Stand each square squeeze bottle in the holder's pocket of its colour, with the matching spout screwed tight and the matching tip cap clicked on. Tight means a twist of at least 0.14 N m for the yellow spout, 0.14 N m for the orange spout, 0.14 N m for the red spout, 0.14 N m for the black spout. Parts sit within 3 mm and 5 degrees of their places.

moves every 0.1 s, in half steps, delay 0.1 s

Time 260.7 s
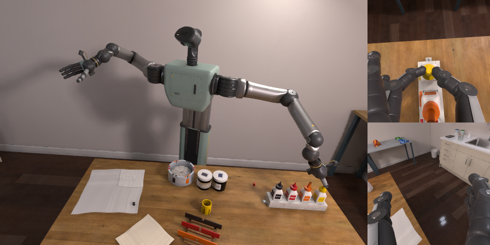C529 R351598543444534425419497559126t500425645i523574647m500574647r477574647e411597665 L702706465558581495483506402008t500514645i523415643m500489647r477422645e655612534

L499502502m500500499
L499502502t500501499m500500499
hold
Lt500505500i500499499m500496500r500498499
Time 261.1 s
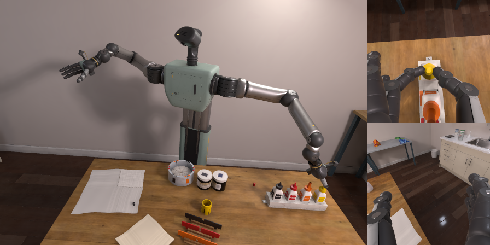C529 R352598543444534425419497559126t500425645i523574647m500574647r477574647e411597665 L702707465557582495483507402012t500516644i523415643m500486646r477422645e655612534

Lt500510500i500491494m500491500r500487493
Lt500510500i500490493m500490500r500486492
Lt500506500i500489492m500494500r500486492
Lt500502500i500490492r500488491
Li500492493r500490492
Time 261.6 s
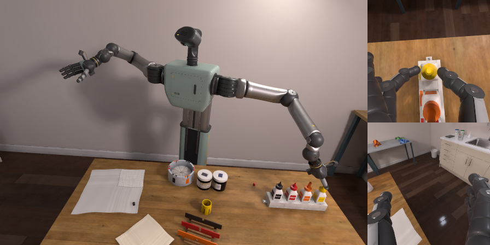C529 R352598543443534425419497559126t500425645i523574647m500574647r477574647e411597665 L702707465557582496483507402030t500525644i523406636m500477646r477409638e655612534

Lr500493494
hold
L492486498500502500500i500498499r500498498
L480464490500504500500
